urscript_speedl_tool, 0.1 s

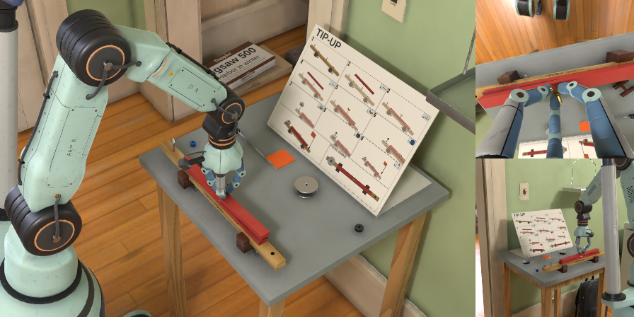R -29 1184 1165, 0 100 0, 10 0 100, 10, tips 0 -11 147, 13 7 146, -12 7 147. Base. Camera 1274, 0 68 73, 100 0 0

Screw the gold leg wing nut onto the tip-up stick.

speedl(in_tool([0.007, 0.005, 0.000, -0.02, -0.04, 2.05]), a=5)
rq_move(255)
set_thumb([0.000, 0.000, 0.000])
set_index([0.000, 0.000, 0.000])
set_middle([0.000, 0.000, 0.000])
set_base([0.000, 0.000, 0.00])
